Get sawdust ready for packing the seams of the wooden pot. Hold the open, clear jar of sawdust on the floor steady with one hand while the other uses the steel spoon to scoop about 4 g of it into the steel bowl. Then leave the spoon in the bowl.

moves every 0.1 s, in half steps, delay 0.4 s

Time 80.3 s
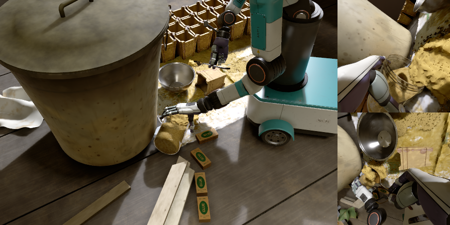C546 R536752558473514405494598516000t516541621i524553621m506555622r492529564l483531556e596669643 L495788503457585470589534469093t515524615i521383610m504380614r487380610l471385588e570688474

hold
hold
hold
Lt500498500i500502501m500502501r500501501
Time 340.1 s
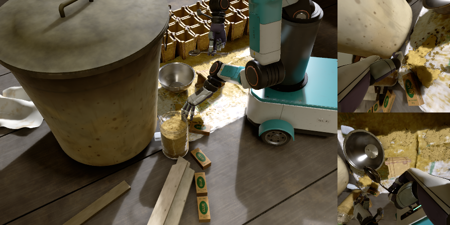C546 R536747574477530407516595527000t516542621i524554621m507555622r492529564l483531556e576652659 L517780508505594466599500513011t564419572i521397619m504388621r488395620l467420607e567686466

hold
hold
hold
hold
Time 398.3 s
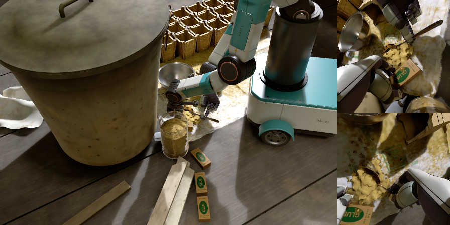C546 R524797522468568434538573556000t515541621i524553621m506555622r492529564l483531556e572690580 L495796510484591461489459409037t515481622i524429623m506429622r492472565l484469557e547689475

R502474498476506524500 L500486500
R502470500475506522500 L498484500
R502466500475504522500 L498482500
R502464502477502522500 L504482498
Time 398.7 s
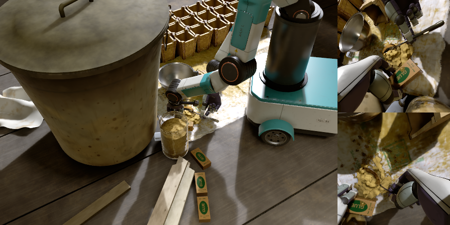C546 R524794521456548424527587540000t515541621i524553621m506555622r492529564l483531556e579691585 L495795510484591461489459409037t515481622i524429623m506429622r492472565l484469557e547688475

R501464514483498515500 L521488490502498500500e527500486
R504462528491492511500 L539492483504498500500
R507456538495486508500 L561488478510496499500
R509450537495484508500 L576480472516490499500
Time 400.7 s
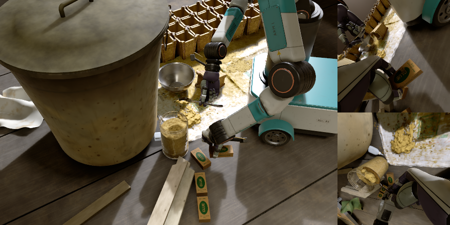C546 R521752498478510403502600510000t516541621i524553621m506555622r492529564l483531556e573689605 L532782461488598487504487401036t515481622i524429623m506429622r492472565l484469557e576664431

R482480449492502467500
R482486467488504467500
R481490485486508467500 L500498500
R482494497486510467500e481496491
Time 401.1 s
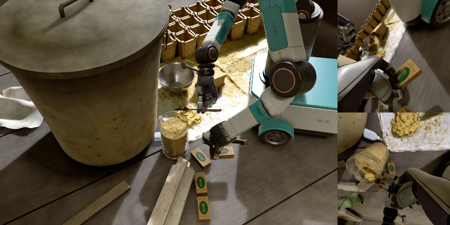C546 R518746482481509402523597505000t516541621i524553621m506555622r492529564l483531556e563689594 L532782460489599488504488401036t515481622i524429623m506429622r492472565l484469557e577664432

R484496503486510469500e484496497
R484496505486510469500
R482494505486510469500
R484494503486510467500
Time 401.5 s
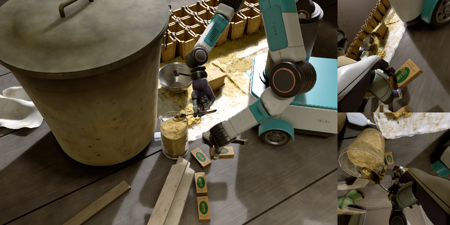C546 R514743476478505403547588494000t516541621i524553621m506555622r492529564l483531556e557688586 L532782460489599487505488401036t515481622i524429623m506429622r492472565l484469557e577664432

R484494503486510467500e487496491
R484496503486510469500e476492498
R482496503486510469500e474490496
R484494503486510467500e477490494
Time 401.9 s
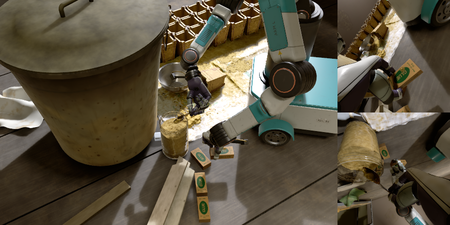C546 R510742477472501404566573481000t516541621i524553621m506555622r492529564l483531556e554687584 L532782460489599487505488401036t515481622i524429623m506429622r492472565l484469557e577664431

R484494503486510467500e477490494
R484494503486512469500e479490491
R484494503486510471500e483492489
R486494503488508475500e487494487
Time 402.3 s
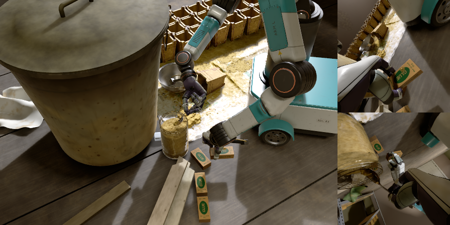C546 R507741478465499406578554470000t516541621i524553621m506555622r492529564l483531556e550686583 L532782460489599487505488401036t515481622i524429623m506429622r492472565l484469557e577664431

R490498503491506481500e489494491
R494496500493504488500e494496494
R498498500498502494500
hold
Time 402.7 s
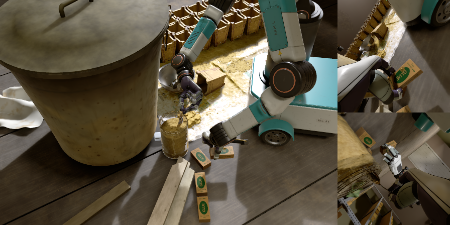C546 R502740479456498410586528458000t516541621i524553621m506555622r492529564l483531556e546684581 L532782460489599487505488401036t515481622i524429623m506429622r492472565l484469557e577664432

R500500500
R500500502
R500498502500500502500
R502492504503496508500 L500500500
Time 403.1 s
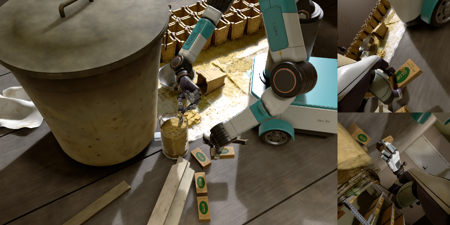C546 R501740479454498411587519455000t516541621i524553621m506555622r492529564l483531556e544683579 L532782460489599487505488401036t515481622i524429623m506429622r492472565l484469557e577664431

R506486504505492514500e488496525 L498502500
R512480503505488520500e484494535
R518474505508484526500
R522472504510480529500
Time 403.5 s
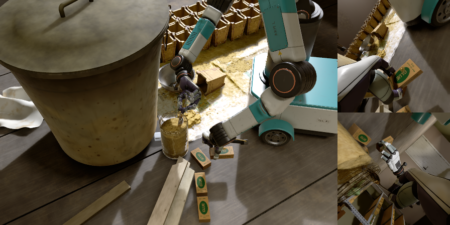C546 R501740479454498411587520455000t516541621i524553621m506555622r492529564l483531556e544683579 L532782460489599487504488401036t515481622i524429623m506429622r492472565l484469557e577664431

R523472506510480531500
R523480516510482529500
R524492532514482527500
R527502544518482527500
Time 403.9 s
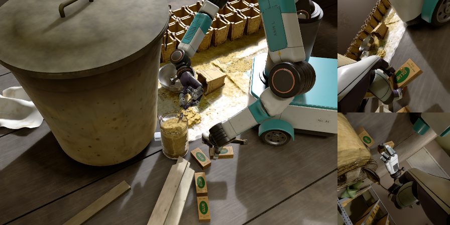C546 R505735480464496407586537465000t516541621i524553621m506555622r492529564l483531556e542682587 L531782460489599487504488401036t515481622i524429623m506429622r492472565l484469557e576664432

R530508552520482527500
R530512554520482527500
R528514554520482527500
R526520552522482524500e467462539
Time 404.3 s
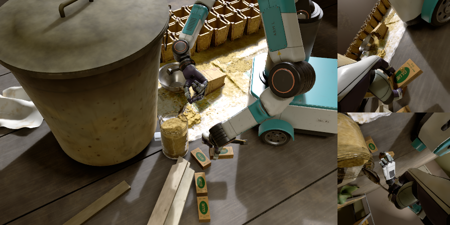C546 R510732484476498403580556480000t516541621i524553621m506555622r492529564l483531556e537679597 L531782460489599487505488401036t515481622i524429623m506429622r492472565l484469557e576664432

R524526550524482522500e464462527
R521534545524484522500e467468514
R519544543526484522500e472476504 L500500504
R517548539528484522500e484488497 L495500518498502500500
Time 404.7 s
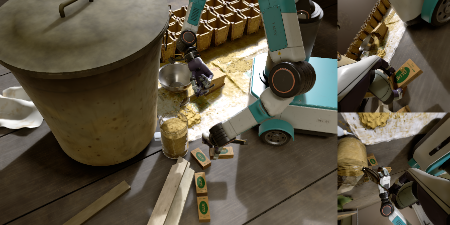C546 R517736497490512401567575502000t516541621i524553621m506555622r492529564l483531556e532673609 L531782460489599487505488401036t515481622i524429623m506429622r492472565l484469557e576664432

R515552539528486520500e506506496 L489502537496502500500
R515554537528486520500e524520498 L484504559496502500500
R515554537528484520500e532528496 L479506576496504500500
R515556535528484520500e542534493 L476508584494504498500
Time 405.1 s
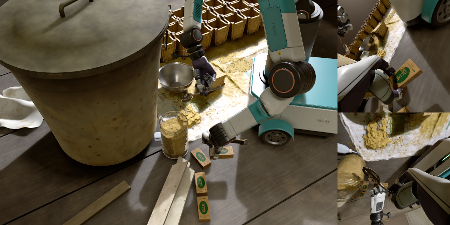C546 R522743506498527404553582522000t516541621i524553621m506555622r492529564l483531556e525667613 L531782460489599487505488401036t515481622i524429623m506429622r492472565l484469557e576664432

R512560531528486520500e549538484 L472508586492504499500
R510572523530488520500t502513494i498495498e554544468 L466506587490504501500
R505580514531490518500e559548450 L460508581490504501500
R502582504529492516500e561548433 L449510574488506501500
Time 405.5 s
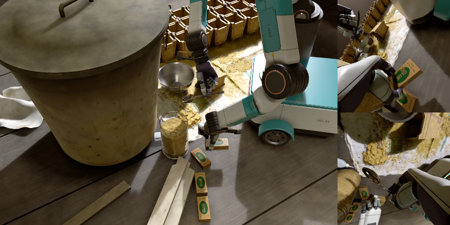C546 R525758516504548413534582547000t516541621i524553621m506555622r492529564l483531556e528670612 L527784474488598484502484401036t515481622i524429623m506429622r492472565l484469557e573667434

R500578500527492514500e557540426 L439510567484508501500
R500560498521494509500e545528435 L428510557482508501500
R500538496512498505500e533516454 L423508548480508501500
R500518498506500504500 L426508535482508501500
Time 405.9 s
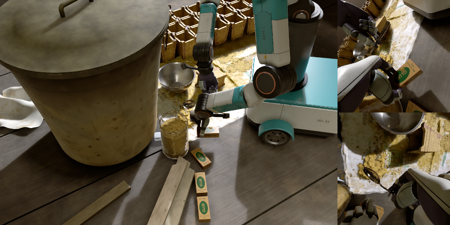C546 R527775521503567426519573566000t515541621i523554621m506555622r492529564l483531556e540679606 L519786493488597477499477403036t515481622i524429623m506429622r492472565l484469557e569676445

L436506525484508499500
R500498500 L453504515488506501500
L469502510492504501500
L484502505496502500500
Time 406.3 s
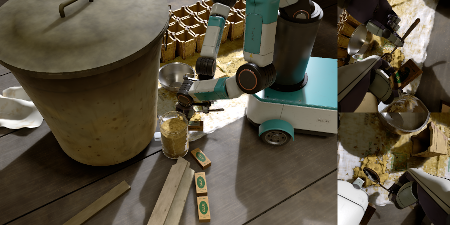C546 R527787521502576435512564576000t515542621i523554621m506555622r492529564l483531556e550686592 L503788504485592465493463407036t515481622i524429623m506429622r492472565l484469557e559685460

R500500500
hold
Rt501512495
hold
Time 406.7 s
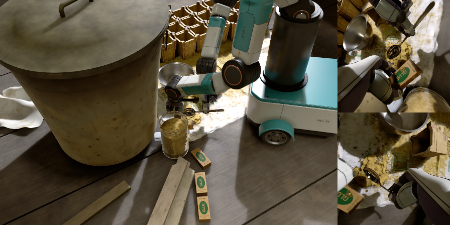C546 R527787521501576435512564576000t515542621i523554621m506555622r492529564l483531556e550686591 L494789507484589458489456411036t515481622i524429623m506429622r492472565l484469557e549687468

hold
L502514498
L504530496
L504532498
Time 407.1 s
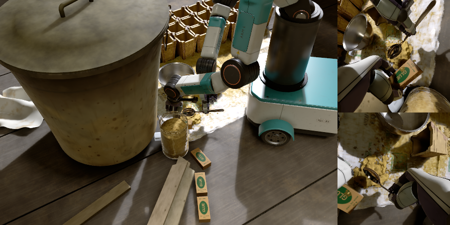C546 R527787521501576435512564576000t515542621i523554621m506555622r492529564l483531556e550686591 L493789507484589458489456411036t515481622i524429623m506429622r492472565l484469557e549687469

R498500500 L502524502
R498512498496500502500e513504489 L500514506506500500500
R498526496492498503500e523508480 L501506508512500499500
R500534494492498503500 L503500510514500499500
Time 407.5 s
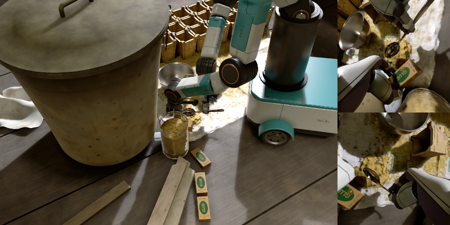C546 R527787521501576435512564576000t515541621i523554621m506555622r492529564l483531556e550686591 L494794506484589458490456411036t515481622i524429623m506429622r492472565l484469557e547688470

R498534494492498503500 L503500512514500499500
R495528488492496501500 L501500510512500499500
R493520484494496500500 L501500508510500499500
R491508481498496500500
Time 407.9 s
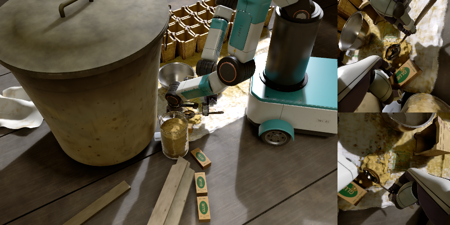C546 R527791520501574433511567574000t515541621i523554621m506555622r492529564l483531556e553687589 L494796508484592463489461409036t515481622i524429623m506429622r492472565l484469557e546688473

R493502482498496500500 L500498502
R495502490488500503500
R500502502478502504500
R503500508472504504500 L500498500
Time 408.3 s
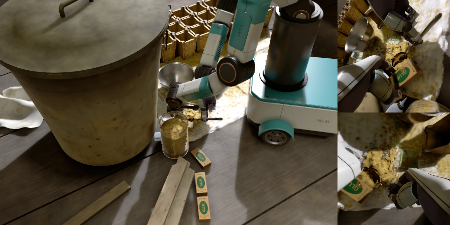C546 R526796517503570429509571570000t515542621i523553621m506556622r492529564l483531556e553687582 L495797510485594471489469406036t515481622i524429623m506429622r492472565l484469557e545688472

R502496506470506506500 L500494500
R504492506471506508500 L500490500
R504488504469504508500e511504541 L500484500
R502484506467504508500e505502538 L500480500
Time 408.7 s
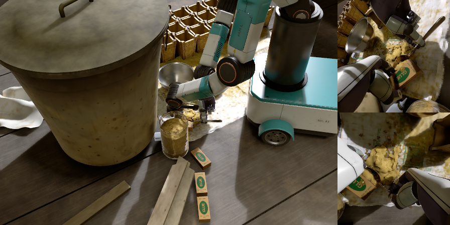C546 R525797515502562422507578562000t515542621i523554621m506556622r492529564l483531556e554687581 L495797511485594471489469406036t515481622i524429623m506429622r492472565l484469557e545688472

R500482506469504508500 L500478500
R502480504471504508500 L500474500
R502482502472504508500 L500476500
R500488502482502505500 L500484502
